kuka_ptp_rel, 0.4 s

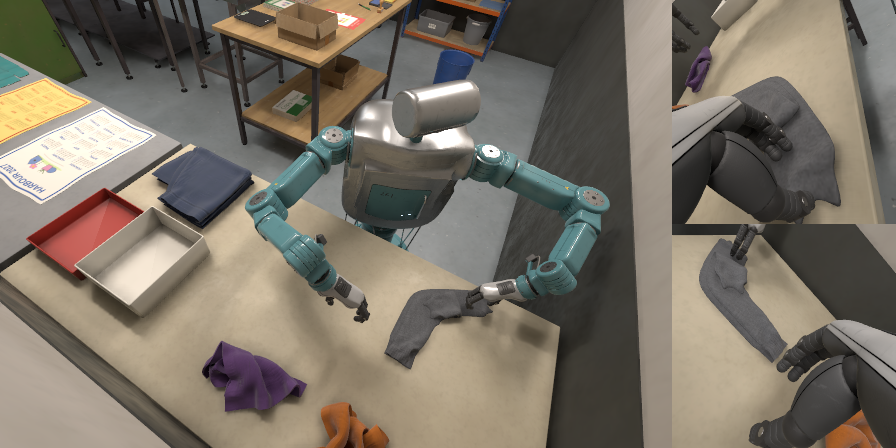R joints 91 36 -51 84 92 -86 -28, 601 -158 931, -1 0 -100, 32 95 0, 60, tips 15 9 125, 21 84 126, 4 84 125. L joints 102 69 -92 106 117 -61 -55, 489 259 820, -1 0 -100, -12 99 0, 47, tips 15 -16 124, 21 -79 125, 4 -78 125. Torso joints 155. Base. Camera 928 -207 1684, -62 0 -79, -9 99 7

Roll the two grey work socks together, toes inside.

R: PTP_REL {A1 0.01, A2 -0.02, A3 -0.01, A4 -0.05, A5 -0.01, A6 0.00, A7 -0.02}
R: GRIP(60.1)
L: PTP_REL {A1 -0.40, A2 -0.07, A3 -0.08, A4 -0.12, A5 -0.13, A6 0.33, A7 -0.24}
L: GRIP(50.4)
L: SET_thumb({thumb_x -0.1, thumb_y -1.1, thumb_z -0.1})
